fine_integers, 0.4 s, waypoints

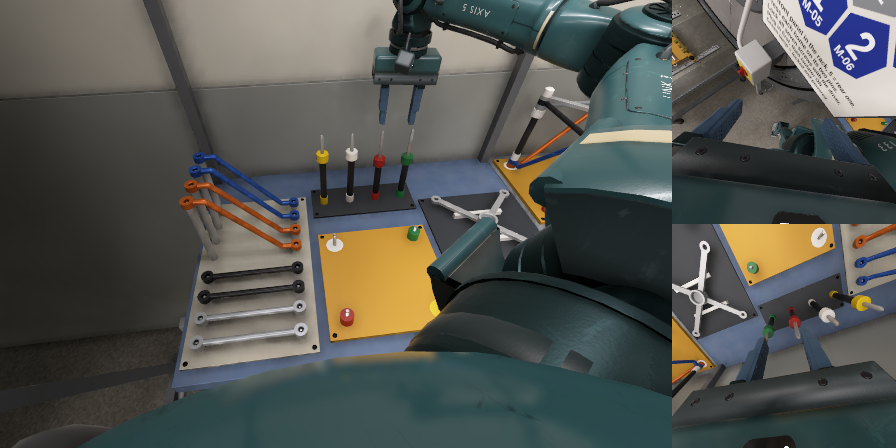R 435 -528 238, 0 1 -100, 68 74 1, 46. L 108 322 525, 54 -2 -84, 9 -99 8, 110. Base. Head -42 48. Camera 88 -53 560, 50 -45 -74, -67 -74 0
43456,-52784,23847,-11370,-29213,-163,4648,10755,32193,52461,29614,1718,8620,11000,0,0,0,-7328,8382

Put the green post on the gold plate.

42708,-58424,21296,-12631,-28686,-66,4648,10750,32183,52464,29618,1724,8619,11000,-9,-8,-2,-7304,8379
